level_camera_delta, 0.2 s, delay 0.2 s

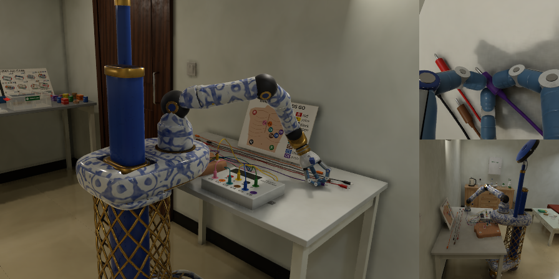R 495 600 1441, 49 81 -31, -69 58 43, 10, tips 0 -12 131, 13 6 132, -12 5 133. Base. Camera 614, 1 28 96, 100 -3 0

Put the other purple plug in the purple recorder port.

R494466496500500500490t500502499i494498496m506498496 B500500500
